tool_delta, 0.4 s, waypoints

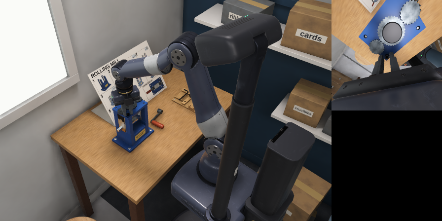R -169 942 998, 1 100 0, 92 -1 40, 19. Base. Camera 1171, 0 68 73, 100 0 0

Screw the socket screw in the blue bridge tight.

R500500502500500493500 B500500500
